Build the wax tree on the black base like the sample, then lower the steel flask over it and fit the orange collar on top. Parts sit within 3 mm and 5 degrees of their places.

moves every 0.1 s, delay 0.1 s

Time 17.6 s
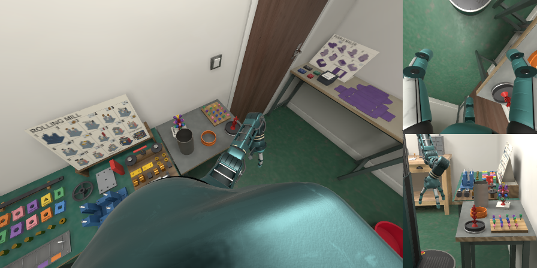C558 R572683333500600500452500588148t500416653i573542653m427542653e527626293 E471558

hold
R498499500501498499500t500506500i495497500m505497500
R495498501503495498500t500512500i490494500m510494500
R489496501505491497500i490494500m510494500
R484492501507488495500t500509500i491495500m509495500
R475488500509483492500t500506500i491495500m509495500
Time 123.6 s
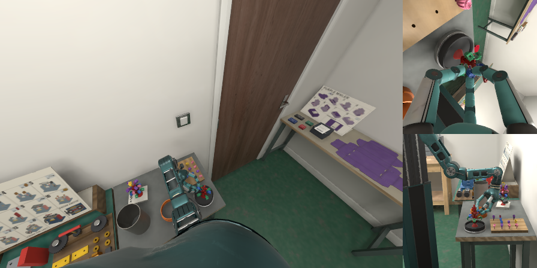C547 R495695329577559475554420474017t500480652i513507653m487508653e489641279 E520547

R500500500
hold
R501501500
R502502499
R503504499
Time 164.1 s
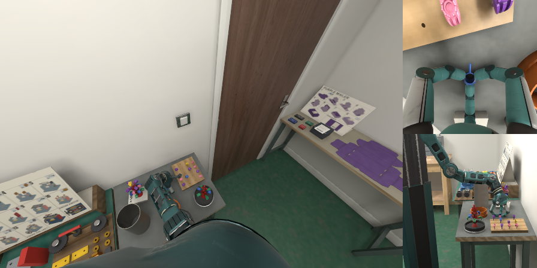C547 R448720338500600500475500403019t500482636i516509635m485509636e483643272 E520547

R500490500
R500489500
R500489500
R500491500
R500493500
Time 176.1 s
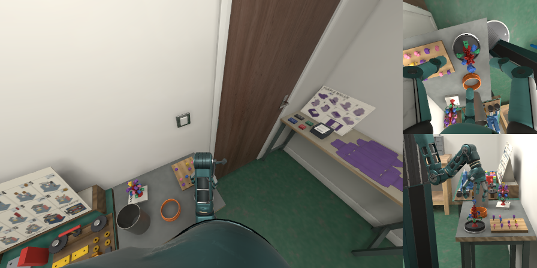C547 R506669328497599486476486404086t500443652i543525653m459524652e506648265 E520547

Rt500509500i490494500m510494500
Rt500512500i489494500m510494500
Rt500512500i489494500m510494500
Rt500512500i489494500m510494500
Rt500512500i489494500m510494500
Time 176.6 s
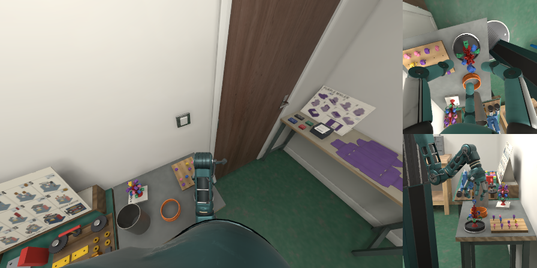C547 R506669328497599486476486404054t500458652i528516653m473516652e506648265 E520547

Rt500512500i495497500m504497500
Rt500512500i495497500m504498500
Rt500509500i499499500m501500500
Rt500502499i493496498m507496498
Rt500501500i499499500m501499500
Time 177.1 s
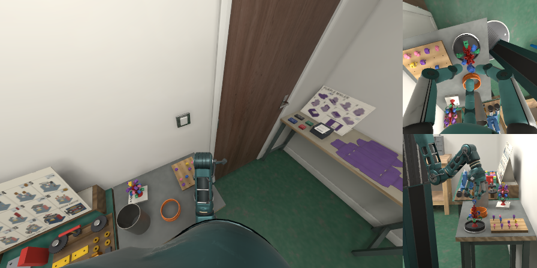C547 R506669328497599486476486404028t500476652i518510653m482511653e506648265 E520547

Rt500501500i498499500m501499500
Rt500505499i496498498m503498498
Rt500503500i501501500m499501500
Ri499499499m502499499
Rt500503499i496498498m504497498
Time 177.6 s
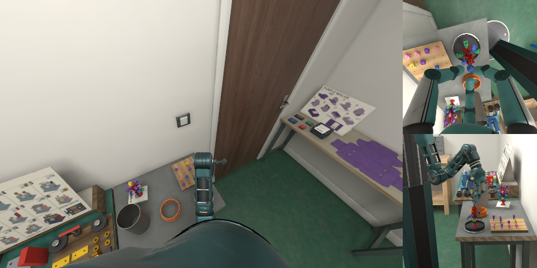C547 R506669328497599486476486404020t500480652i514508651m485509651e506648265 E520547

Rt500501500i502501501m498501501
Ri503502501
Rt500499501
R500498500
R500495501
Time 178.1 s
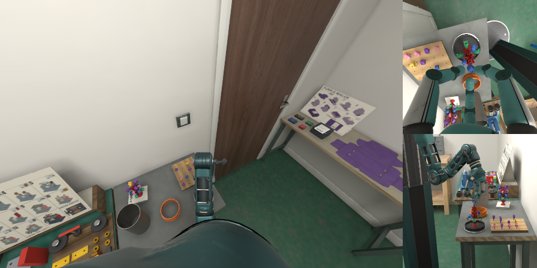C547 R506669328497599486476486404022t500480652i517510652m484510652e506648265 E520547

R501493501
R501493501
hold
R500501500
R499505499
